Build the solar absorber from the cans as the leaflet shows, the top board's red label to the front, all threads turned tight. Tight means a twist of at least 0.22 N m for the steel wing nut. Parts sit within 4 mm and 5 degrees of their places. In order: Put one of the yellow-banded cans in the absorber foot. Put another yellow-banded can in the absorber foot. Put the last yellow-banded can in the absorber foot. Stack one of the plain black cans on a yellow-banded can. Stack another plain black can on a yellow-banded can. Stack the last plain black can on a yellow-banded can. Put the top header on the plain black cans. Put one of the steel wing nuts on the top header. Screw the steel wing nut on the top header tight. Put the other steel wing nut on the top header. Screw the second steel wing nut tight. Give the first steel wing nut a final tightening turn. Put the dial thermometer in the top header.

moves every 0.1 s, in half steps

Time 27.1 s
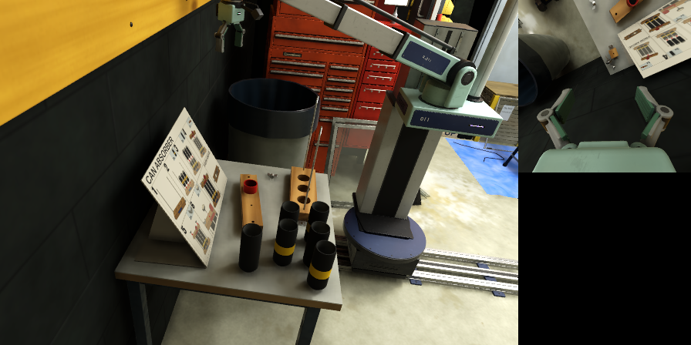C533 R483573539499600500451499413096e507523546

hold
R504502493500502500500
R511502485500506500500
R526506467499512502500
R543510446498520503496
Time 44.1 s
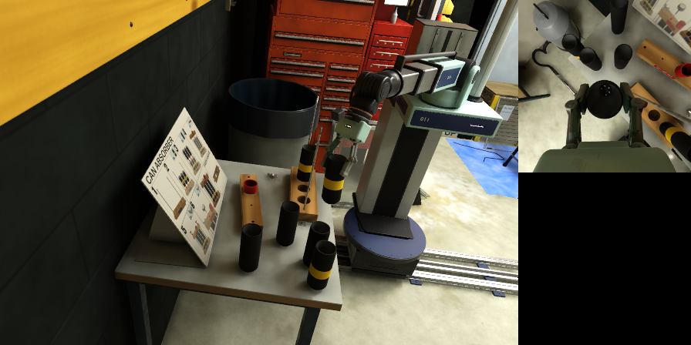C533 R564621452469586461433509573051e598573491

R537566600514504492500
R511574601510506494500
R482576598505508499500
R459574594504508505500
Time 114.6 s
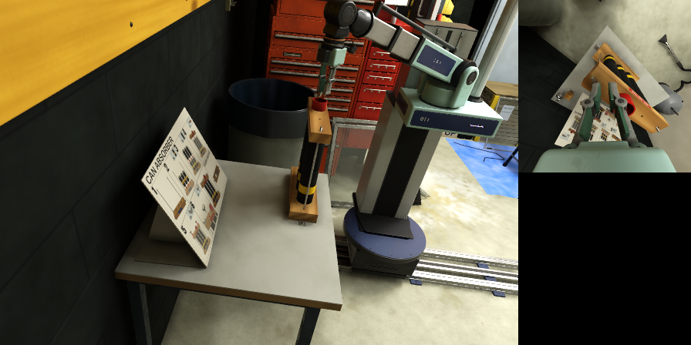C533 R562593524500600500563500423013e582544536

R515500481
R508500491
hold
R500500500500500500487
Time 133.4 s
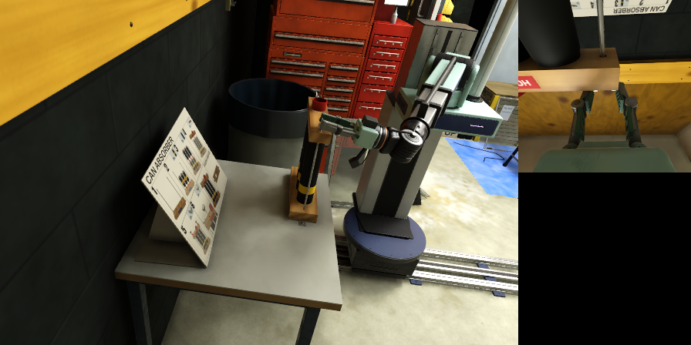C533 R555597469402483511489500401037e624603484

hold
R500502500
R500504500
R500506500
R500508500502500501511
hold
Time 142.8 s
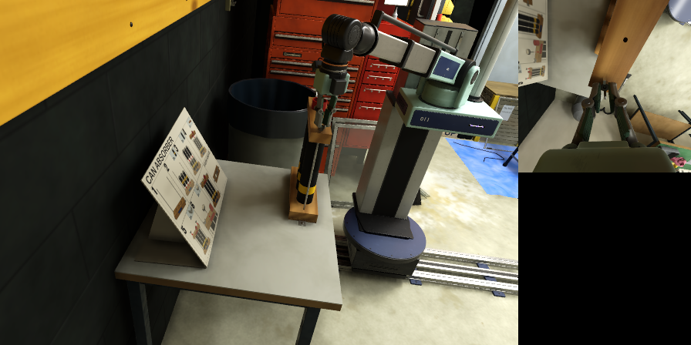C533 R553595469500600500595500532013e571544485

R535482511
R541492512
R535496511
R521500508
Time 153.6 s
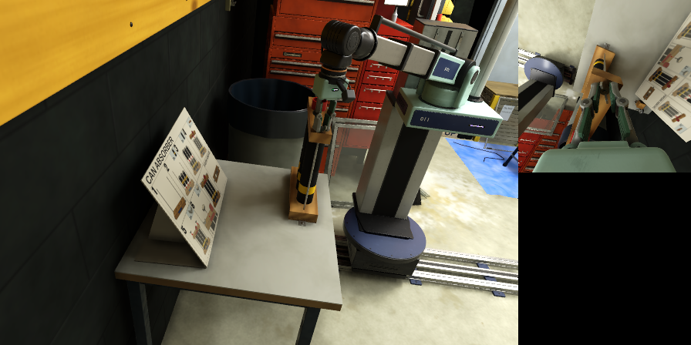C533 R553599469500600501403500476017e571548485

R500500500499638502500
R500500500499640502500
R500500500499642502500
R500500500500642500500
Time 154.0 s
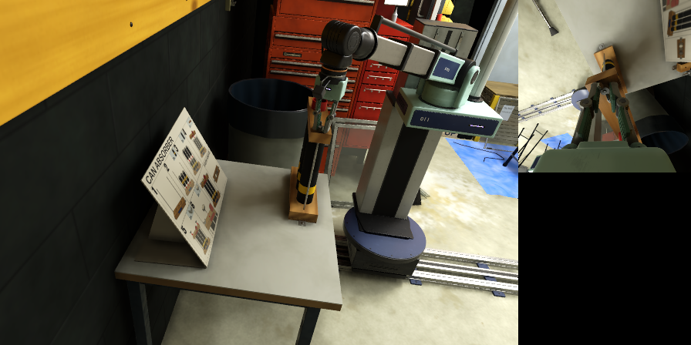C533 R553599469499600500414499552017e571548485

R500500500500642500500
R500500500500640500500
R500500500500640500500
R500500500500634500500
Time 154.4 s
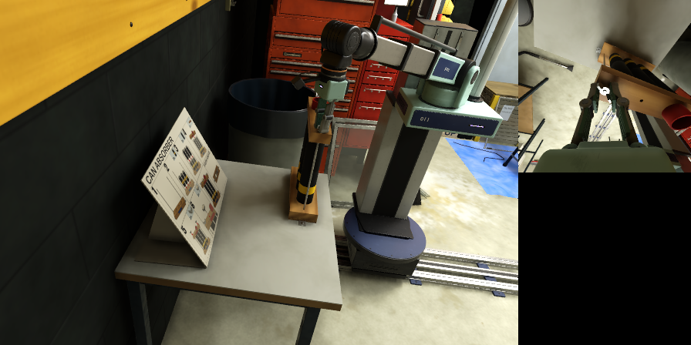C533 R553599469500600501476499597019e571548485

R500500500500598500500
R500500500500556500500
hold
hold
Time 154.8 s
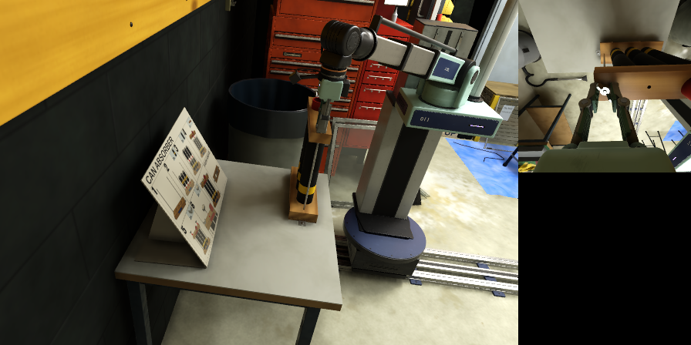C533 R553599469500600501508499600020e571548485

hold
hold
R500498500500502500516
hold
hold
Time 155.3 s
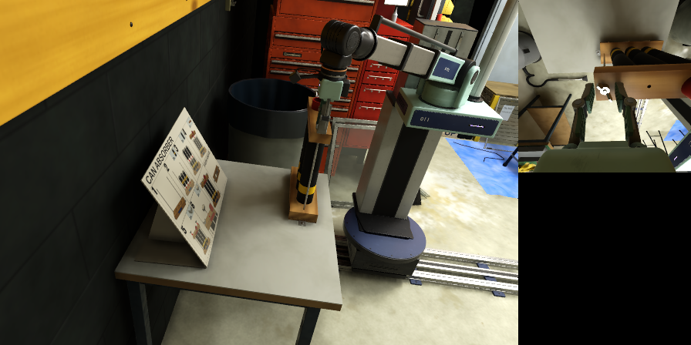C533 R553599469500600501509499600036e571548485

hold
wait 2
R500484500
R501466503500498500500
R504446521500478500500
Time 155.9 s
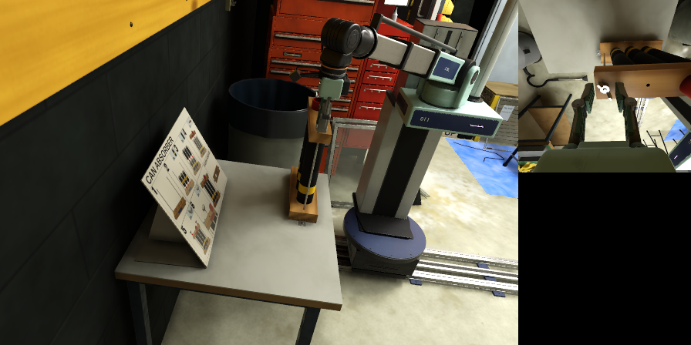C533 R553597469500600501509499600036e571546485

R507440543500454500500
R510446575500420500500
R511456601500394500500
R512468615500378500500
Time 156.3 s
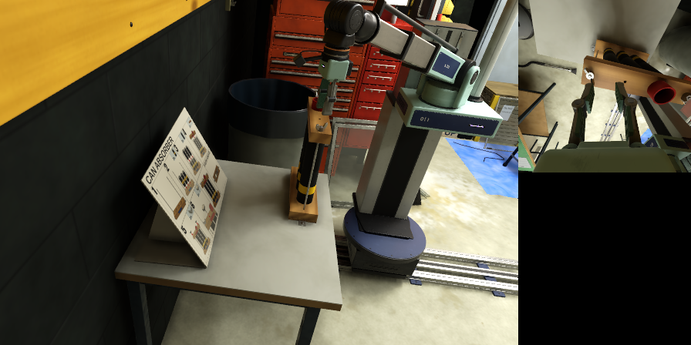C533 R554588479500600500473499596036e572538494

R513478621500372500500
R515488622501370498500
R515500622503368499500
R513512621503368499500
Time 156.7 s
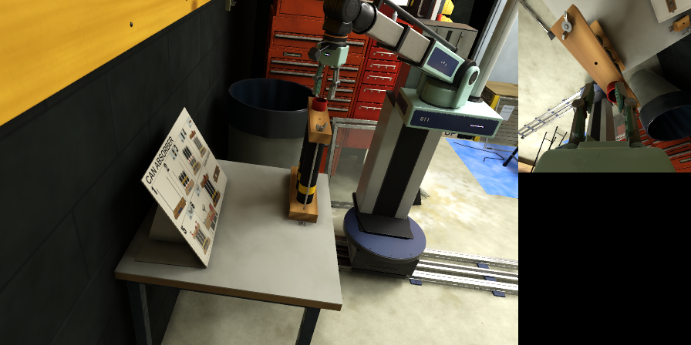C533 R556585499500600500416500554036e575536512

R513520621502366501500
R513528621501368498500
R513534616501372498500
R511540597501394498500
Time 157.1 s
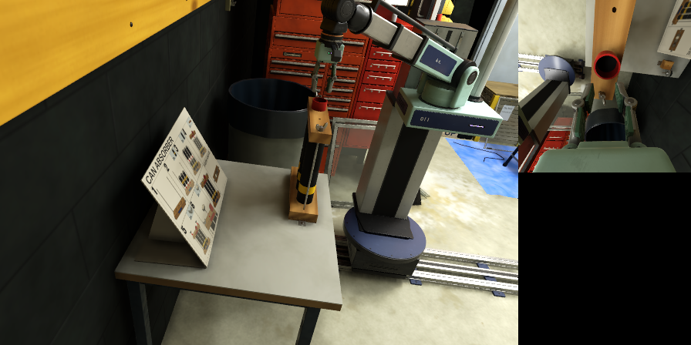C533 R557588516500600500400500492036e578540530

R507542571500422500500
R505540540502454501500
R502538520
R501530505502492501500
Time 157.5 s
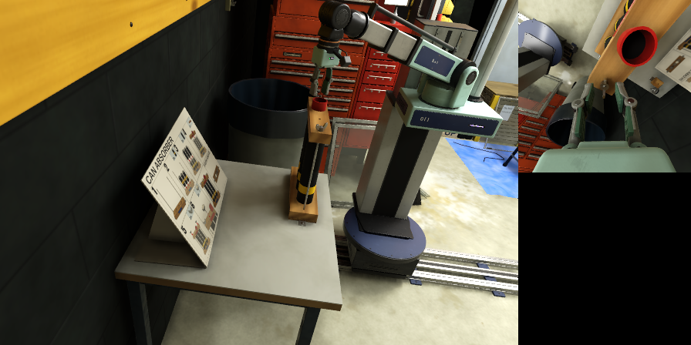C533 R558596528500600500413500450036e580546538

R499520502500498500481
R500512500
hold
hold
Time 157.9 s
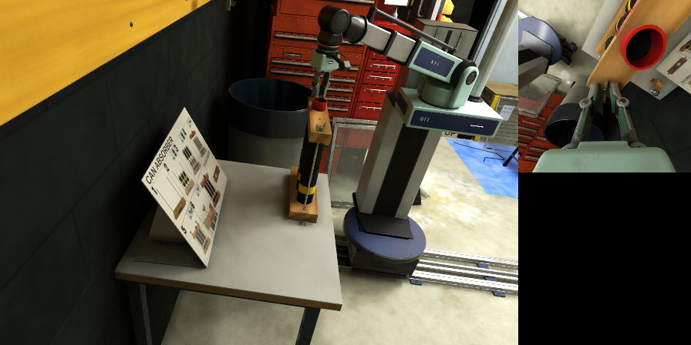C533 R558598528500600500414500450017e580549538

hold
hold
R500500500500540500500
R500500500500582500500
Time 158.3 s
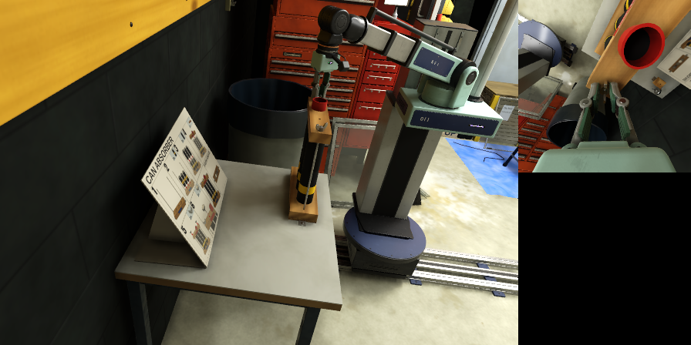C533 R558599528500600500409500458017e580549538

R500500500500616500500
R499500502500628500500
R502500501500630500500
R500500500499630502500
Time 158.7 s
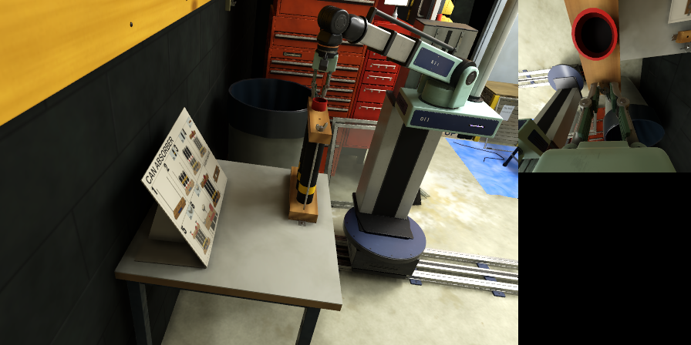C533 R558599528500600500404500527018e580549538

R502500501500630500500
R502500501500632500500
R502500501500632500500
R502500501500626500500
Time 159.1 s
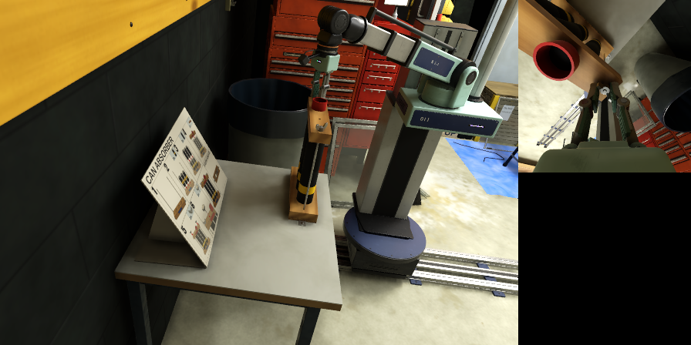C533 R558599528500600500446499584019e580549538

R502500501500592500500
R502500501500552500500
hold
hold
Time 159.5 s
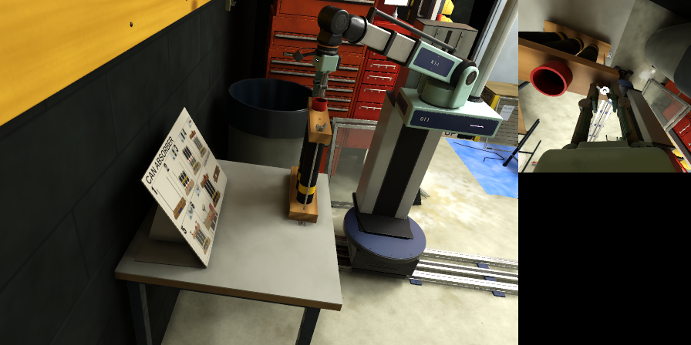C533 R558599528500600501473499596020e580549538

hold
hold
R503500499500502500516
hold
hold
